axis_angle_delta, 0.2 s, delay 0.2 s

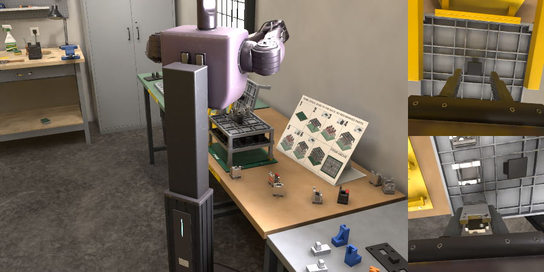R 399 114 226, 0 -1 -100, -68 -73 1, 41. L 725 221 185, 66 -57 -49, 65 76 0, 50. Base. Camera -1256 -723 906, 79 45 -41, 49 -87 -2

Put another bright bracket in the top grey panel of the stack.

right position: 0.2 0.5 -2.1; rotation: 0.30 -0.04 0.95 2.1; gripper: 2.3
left position: 0.0 -0.2 0.0
base: 0.0 0.0 0.0
